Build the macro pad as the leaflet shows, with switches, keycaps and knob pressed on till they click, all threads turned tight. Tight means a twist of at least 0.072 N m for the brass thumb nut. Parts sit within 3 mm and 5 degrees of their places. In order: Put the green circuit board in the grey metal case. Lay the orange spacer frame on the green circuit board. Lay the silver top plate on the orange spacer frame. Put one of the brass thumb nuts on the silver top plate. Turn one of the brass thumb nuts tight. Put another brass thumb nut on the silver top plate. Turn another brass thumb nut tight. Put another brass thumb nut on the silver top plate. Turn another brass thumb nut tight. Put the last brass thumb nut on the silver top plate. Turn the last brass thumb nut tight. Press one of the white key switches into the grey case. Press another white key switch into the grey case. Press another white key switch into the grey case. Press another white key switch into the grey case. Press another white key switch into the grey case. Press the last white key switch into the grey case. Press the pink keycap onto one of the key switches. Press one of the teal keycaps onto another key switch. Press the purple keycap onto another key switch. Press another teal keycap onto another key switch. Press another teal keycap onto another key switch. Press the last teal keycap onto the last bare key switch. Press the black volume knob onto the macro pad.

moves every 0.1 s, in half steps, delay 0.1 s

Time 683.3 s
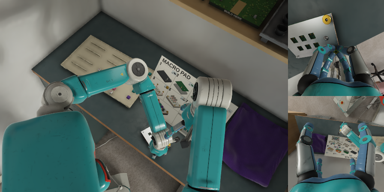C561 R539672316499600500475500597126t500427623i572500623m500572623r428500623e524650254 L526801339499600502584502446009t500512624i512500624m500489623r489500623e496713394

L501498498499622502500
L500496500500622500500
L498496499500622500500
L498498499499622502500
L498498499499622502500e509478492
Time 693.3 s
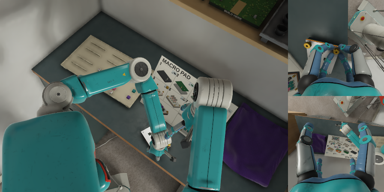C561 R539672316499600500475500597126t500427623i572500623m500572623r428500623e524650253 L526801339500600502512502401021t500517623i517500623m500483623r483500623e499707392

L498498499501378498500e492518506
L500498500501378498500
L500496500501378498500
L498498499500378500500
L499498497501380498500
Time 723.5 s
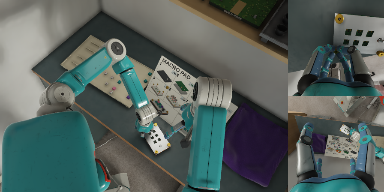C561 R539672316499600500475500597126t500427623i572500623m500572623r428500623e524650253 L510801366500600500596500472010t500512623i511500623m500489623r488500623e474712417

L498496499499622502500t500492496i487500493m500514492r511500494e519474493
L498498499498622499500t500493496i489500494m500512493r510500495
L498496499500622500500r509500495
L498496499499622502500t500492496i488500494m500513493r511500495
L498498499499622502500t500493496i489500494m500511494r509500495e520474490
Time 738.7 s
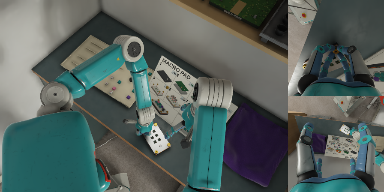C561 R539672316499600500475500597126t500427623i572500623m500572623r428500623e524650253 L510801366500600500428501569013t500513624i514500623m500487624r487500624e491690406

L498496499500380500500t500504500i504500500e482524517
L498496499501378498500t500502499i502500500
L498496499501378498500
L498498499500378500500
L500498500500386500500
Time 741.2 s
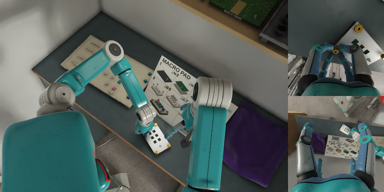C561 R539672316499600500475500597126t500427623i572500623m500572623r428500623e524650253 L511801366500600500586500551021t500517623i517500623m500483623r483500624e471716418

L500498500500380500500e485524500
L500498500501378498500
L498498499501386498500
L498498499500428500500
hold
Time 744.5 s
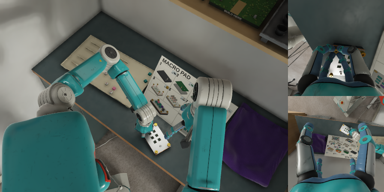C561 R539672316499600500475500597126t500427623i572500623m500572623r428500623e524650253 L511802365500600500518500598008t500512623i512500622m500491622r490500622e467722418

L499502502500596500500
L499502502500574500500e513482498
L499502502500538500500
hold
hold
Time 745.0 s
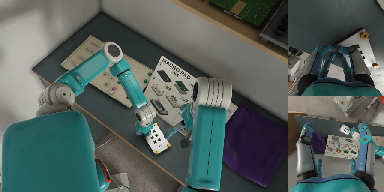C561 R539672316499600500475500597126t500427623i572500623m500572623r428500623e524650253 L510802365500600500576500565008t500512623i512500622m500490622r490500622e470718418

hold
hold
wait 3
L499502502500534500500
L499502502499570502500
L499502502499584502500
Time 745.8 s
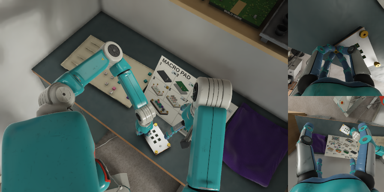C561 R539672316499600500475500597126t500427623i572500623m500572623r428500623e524650253 L510802365500600500583500556008t500512623i512500622m500490622r490500622e470717418

L501502503500586500500t500476483i469499476m501529477r530499477
L500502500500588500500e516482497
L500502500500582500500i469499476m501529478r530499477
L500502500500552500500i469499476m501529478r530499477
Li469499476m501529478r530498477
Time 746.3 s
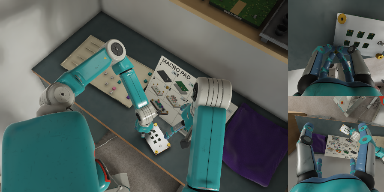C561 R539672316499600500475500597126t500427623i572500623m500572623r428500623e524650253 L510802365500600500598500482008t500511622i511500622m500490622r490500622e474713417

Li469498476m501529477r530498477
Li469498476m501530477r530498477
L500502500500508500500i469498476m501530477r530498477
L500502500500548500500i469498476r530498477
L500502500499592502500i469498476r530498477
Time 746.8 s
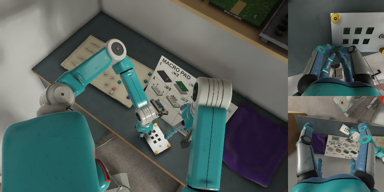C561 R539672316499600500475500597126t500427623i572500623m500572623r428500623e524650253 L510802365500600500596500472008t500511622i511500622m500490622r490500622e474712417

L500502500499614502500i469498476r530498477e519476493
L500502500500610500500i469498476m501529478r530498477
L500502500500570500500i469498476m501529477r530498477
L500500500500528500500i469498475m501529477r529497477
Li469497475m501530477r528497478
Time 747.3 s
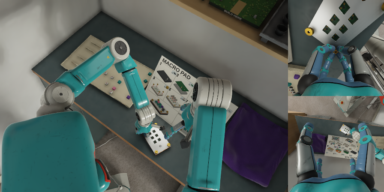C561 R539672316499600500475500597126t500427623i572500623m500572623r428500623e524650253 L510802366500600500545500410008t500511622i512500623m500490622r491500622e478707416

L502502501i469497475m501530476r528497478
L502502501500502500500i469497475m501529477r528497478
L502502501500514500500i469497475m501529477r528497478
L502502501500526500500i469497475m501529477r528497478
L502502501500532500500i469497475m501529477r528497478
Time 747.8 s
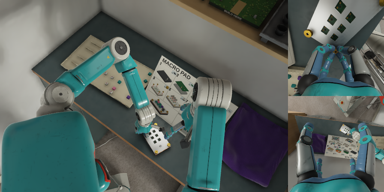C561 R539672316499600500475500597126t500427623i572500623m500572623r428500623e524650253 L510802366500600500538500408008t500511622i512500622m500490622r491500622e478707416

L502502501500530500500i469497475m501529477r528497478
L502502501500520500500i469497475m501529477r528497478
Li469497475m501529477r528497479
Li468497475m502529477r528497479
Li468497475m502529477r528496479
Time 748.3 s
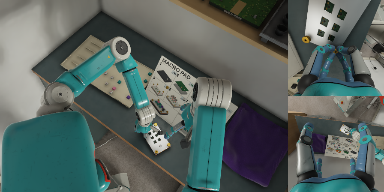C561 R539672316499600500475500597126t500427623i572500623m500572623r428500623e524650253 L510802366500600501519501402008t500511622i512500622m500490622r491500622e479706415

Lt500482488i475498482m501523484r522498485
L502500501t500493497i490499496m501509496r508499496
L502498501t500501500i501500500m500499500r499500500
L502494501t500502500i502500500m500498500r498500500
L502490501t500503499i503500499m500497499r497500499
L500482500r498500499
L498476499
L498474499t500501500m500498500r498500500
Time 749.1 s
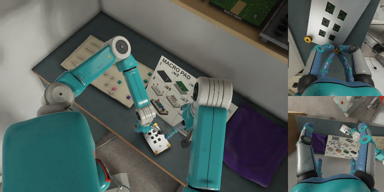C561 R539672316499600500475500597126t500427623i572500623m500572623r428500623e524650253 L510799366500600501519501402015t500515622i515500622m500486622r487500622e478704416

L499476497t500501501i501500501m500498501r497500501
L499484497t500502501m500498501r497500501
Lm500498501e502492501
hold
hold
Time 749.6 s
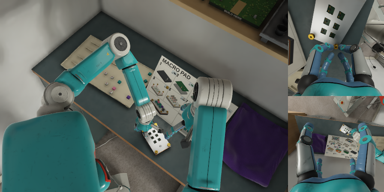C561 R539672316499600500475500597126t500427623i572500623m500572623r428500623e524650253 L510796366500600501519501402019t500517623i517500623m500484623r484500623e478702416

Li501500500m500499500r499500501
Lt500508503i512500504m500491503r488500504
Lt500526506i539500505m500474506r468500506
Lt500543503i559500497m500456503r440500496
Lt500543498i566500482m500453497r439500487
Lt500532494
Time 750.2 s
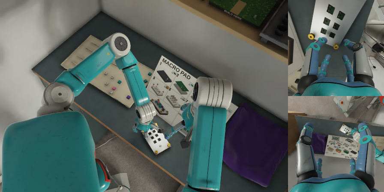C561 R539672316499600500475500597126t500427623i572500623m500572623r428500623e524650253 L510796366500600500519500402067t500541629i549500629m500461629r455500629e478701416

Lm500482495
Li510500492r486500491
Lr490500492
hold
L499494502t500495501m500504500
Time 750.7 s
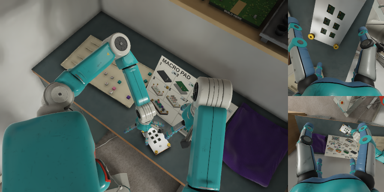C561 R539672316499600500475500597126t500427623i572500623m500572623r428500623e524650253 L510796366500600500519500402126t500573623i595500609m500428623r406500611e478701416

L497482503500504500500t500487501m500512500
L490468512500508500500t500487500
L468462536500514500500t500490499m500510499
L443466562500518500500t500494499m500510499
L423478585500522500500t500495500m500511500
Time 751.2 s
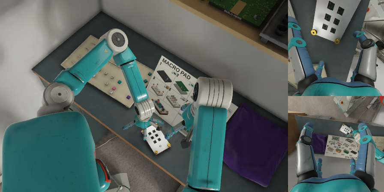C561 R540672316499600500475500597126t500427623i572500623m500572623r428500623e524650253 L506790371500600501511501401104t500558623i596500609m500441623r408500612e470695422

L415490597499526502500t500495500m500512500e394458544
L413496603499528502500t500494500m500512500e390454535
L417498604498526499500t500493500m500512500
L419498604500526500500t500492500m500512500
L422498607499526502500t500492500m500512500
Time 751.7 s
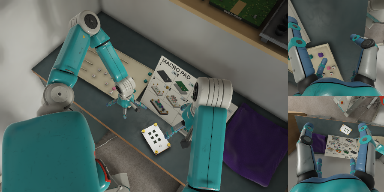C561 R539672316499600500475500597126t500427623i572500623m500572623r428500623e524650253 L486788395500600500490500400080t500551623i596500609m500457623r408500612e446685430

L425498611499528502500t500492500m500512500
L429498612500528500500t500491500m500512500
L433500605500526500500t500488500m500513500
L441504595499524502500t500488500m500513500
L458510566499516502500t500488500m500506500
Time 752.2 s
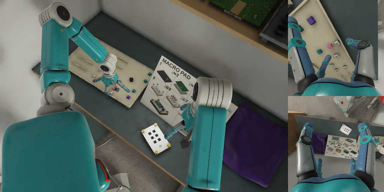C561 R539672316499600500475500597126t500427623i572500623m500572623r428500623e524650253 L467788424500600500467500406050t500537623i596500609m500474624r408500612e422677429

L475514538500508500500t500488500m500506500
L491510516t500488500
Lt500497499m500507498
Lt500491495i497500503m500518491r498500498
Lt500498499i501500500m500503498r496500497
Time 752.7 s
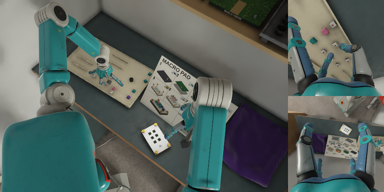C561 R539672316499600500475500597126t500427623i572500623m500572623r428500623e524650253 L461791434500600499460499408023t500520623i596500609m500483623r408500612e420677429

Lt500489496i498500502m500511494r498500498
Lt500485493i497500503m500517489r500500499
Lt500481489i494500505m500524482r503500503
Lt500507504i502500498m500490506r495500496
L498498499500502500500t500508505m500484508r496500497
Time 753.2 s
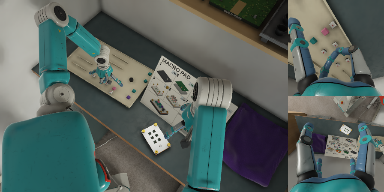C561 R539672316499600500475500597126t500427623i572500623m500572623r428500623e524650253 L461791434500600500460500408000t500508618i593500612m500500615r410500614e420677429

L500502500500508500500t500508505r496500496
L500510500500518500500t500503502r497500497
L499520502500532500500
L501528504500544500500
L501526504500540500500
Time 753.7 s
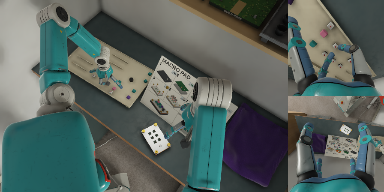C561 R539672316499600500475500597126t500427623i572500623m500572623r428500623e524650253 L461794434500600500448500415018t500516623i596500609m500485623r405500609e422679429

L499522502500528500500
L497518501e522510503
L498516499500504500500t500496500m500503500
L502508501m500504500
Lt500495500m500504500
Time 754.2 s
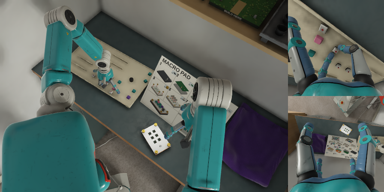C561 R539672316499600500475500597126t500427623i572500623m500572623r428500623e524650253 L461800435500600500431500428017t500515623i596500609m500485623r404500608e428682430

L498498499t500495500m500505500
Lt500498498i499500501m500503498r501500501
Lt500496497i495500504m500507496r504500503
L498498499t500497497r505500504
L498488499t500495498i495500504m500508497r505500504
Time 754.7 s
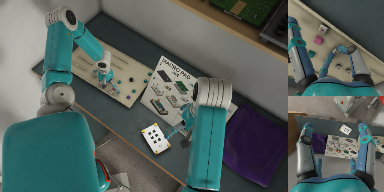C561 R539672316499600500475500597126t500427623i572500623m500572623r428500623e524650254 L461801435500600500431500428011t500512623i595500610m500487623r405500609e428683431

L498478499i495500504m500507497r505500504
L500474500i495500504r505500503
L500476500i494500504r505500504
L501484498
Lt500495498r504500502
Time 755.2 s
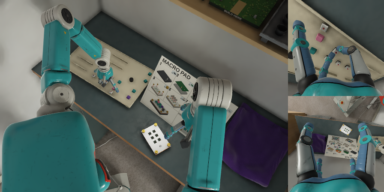C561 R539672316499600500475500597126t500427623i572500623m500572623r428500623e524650254 L461796435500600500431500428010t500512623i587500616m500488623r413500615e425680430

Li497500502r504500502
hold
L500496500
L504486495500502500500
L510476482500504500500
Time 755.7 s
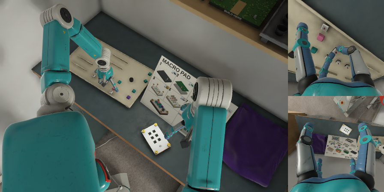C561 R539672316499600500475500597126t500427623i572500623m500572623r428500623e524650254 L461796435500600500431500428010t500511623i583500618m500488623r417500618e424680430

L528476452500508500500
L546482422501510498500
L558490403500514500500
L565494393500516500500
L568496391500516500500
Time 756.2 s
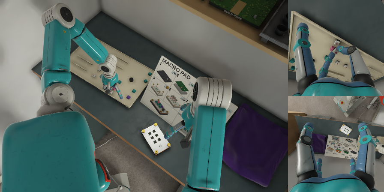C561 R539672316499600500475500597126t500427623i572500623m500572623r428500623e524650254 L470791420500600500425500434010t500511623i583500619m500488623r417500618e428680430

L568498391500514500500e595526499
L572498393500514500500e604532491
L577498396501516498500e606532483
L581498402500516500500e610534472
L588498408498514499500e609530461
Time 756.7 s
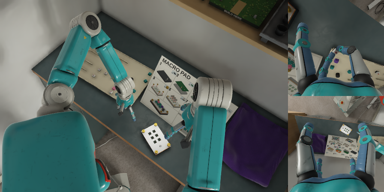C561 R539672316499600500475500597126t500427623i572500623m500572623r428500623e524650253 L489791391500600500416500445010t500511623i583500619m500488623r417500618e453688429

L595498419498514499500e603526453
L602500430500516500500e597524447
L600508442500514500500e585524445
L586518454500512500500e569530446
L555524471499508497500e543524463
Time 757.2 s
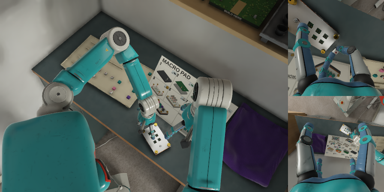C561 R539672316499600500475500597126t500427623i572500623m500572623r428500623e524650253 L518793369499600500409499458010t500511623i583500619m500488623r417500618e483697413

L525526487e521522479
L505516497
hold
hold
hold
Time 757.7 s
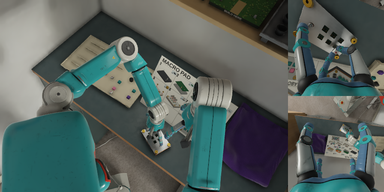C561 R539672316499600500475500597126t500427623i572500623m500572623r428500623e524650253 L523798366500600499408500460010t500511623i583500619m500488623r417500618e486700410

hold
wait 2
L502508501501500503500
L503520499
L501520498
L500512500
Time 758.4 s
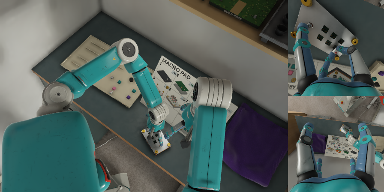C561 R539672316499600500475500597126t500427623i572500623m500572623r428500623e524650253 L524800366499600500408499460010t500511623i583500619m500488623r417500618e487701409

L498506499
hold
hold
L497500501
hold
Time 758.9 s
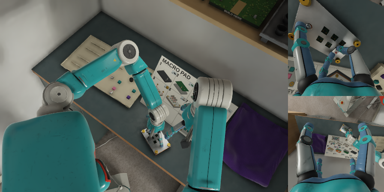C561 R539672316499600500475500597126t500427623i572500623m500572623r428500623e524650253 L524802366499600499408499460010t500511623i586500617m500488623r417500618e487703409

Lt500494497i498500501m500506497
hold
L497500501
L495498503i496500502
hold
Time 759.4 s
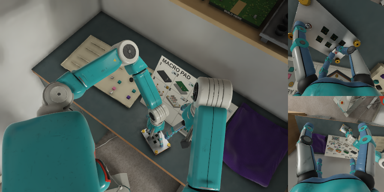C561 R539672316499600500475500597126t500427623i572500623m500572623r428500623e524650253 L524802366499600499408499460010t500511623i587500616m500488623r417500618e487703409

hold
hold
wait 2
Lt500498499i498500501m500504499
Lt500501500i499500500m500501500
Lt500502500i499500500m500499500
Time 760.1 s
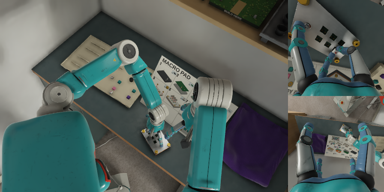C561 R539672316499600500475500597126t500427623i572500623m500572623r428500623e524650253 L524802366499600499408499460010t500511623i587500615m500487623r417500618e487703409

Lt500502500i500500501m500498500
L500498500500498500500i499500501
hold
L499498497500500500500i499500501m500499500
L498498499i498500501
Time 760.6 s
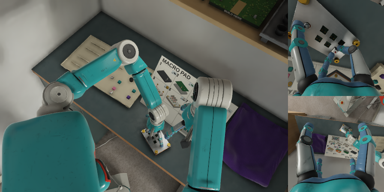C561 R539672316499600500475500597126t500427623i572500623m500572623r428500623e524650253 L524802367499600499409499459015t500513623i588500614m500485623r417500618e487703409

hold
L500496500i498500501
L500492500i498500501
L500486500m500501500
L500482500t500495500i508500494m500505500r487500491
L501480498
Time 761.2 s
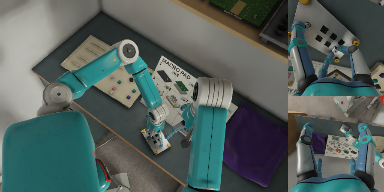C561 R539672316499600500475500597126t500427623i572500623m500572623r428500623e524650253 L524801367499600500408499460015t500513623i587500615m500485623r417500618e487702409

L503484499501500498500t500495500i508500494m500506500
Lt500495500m500506500
L500498500t500495500m500506500
L498504499t500495500m500506499
L498512499t500497498i500500501m500506497
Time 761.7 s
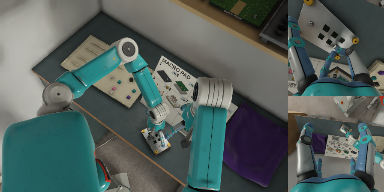C561 R539672316499600500475500597126t500427623i572500623m500572623r428500623e524650253 L524798367499600500408499460000t500506623i596500609m500492624r404500609e486700410

L498518499t500495497i497500503m500509495r502500502
L498520499t500496498i495500504m500507497r504500503
L496524501t500496499i495500504m500508496r505500504
L496526501i495500504r505500504
Li495500504r505500504
